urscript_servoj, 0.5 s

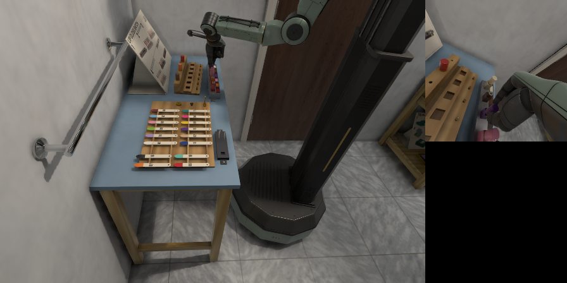R joints 11 8 81 -37 -88 88, 509 -207 860, 0 0 -100, -14 -99 0, 10, tips 20 35 148, 21 77 150, 8 52 83, -13 48 76. Torso joints 816. Base. Camera 328 938 1415, 9 -71 -69, -98 -18 6
servoj([0.1940, 0.1425, 1.4142, -0.6410, -1.5273, 1.5314])
rq_move(232)
set_thumb([0.020, 0.035, 0.148])
set_index([0.021, 0.077, 0.150])
set_middle([0.008, 0.052, 0.083])
set_ring([-0.013, 0.048, 0.076])
set_torso([0.816])
set_base([0.000, 0.000, 0.0000])

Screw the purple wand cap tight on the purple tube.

servoj([0.3133, -0.0335, 1.6191, -0.4529, -1.1079, 0.8299])
rq_move(229)
set_index([0.020, 0.078, 0.150])
set_middle([0.008, 0.052, 0.088])
set_ring([-0.013, 0.048, 0.080])
set_base([0.000, 0.000, 0.0003])
